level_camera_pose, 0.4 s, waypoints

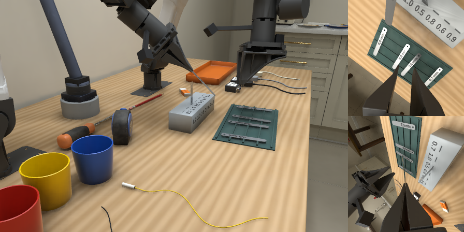R 37 146 651, 75 64 16, -66 74 10, 0. L 169 180 677, -4 97 -23, 0 23 97, 28. Camera 292, 0 38 92, 100 -1 0
R509536413575564516434574510000 L542545419496597477500523597028

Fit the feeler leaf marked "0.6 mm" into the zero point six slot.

R512529419559577522420555523000 L560548430501597477480523595028
